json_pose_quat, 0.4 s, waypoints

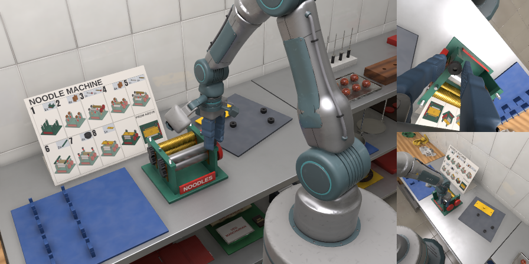R 448 -8 144, -1 9 -100, -20 98 9, 34. Base. Camera -326 705 928, 62 -54 -57, -68 -73 -5
{"arm": {"position": [0.448, -0.008, 0.144], "rotation": [0.001, 0.099, -0.994, -0.043], "gripper": 0.034}, "base": [0.000, 0.000, 0.000]}

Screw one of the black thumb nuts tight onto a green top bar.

{"arm": {"position": [0.437, -0.015, 0.144], "rotation": [0.020, 0.522, -0.852, -0.037]}}
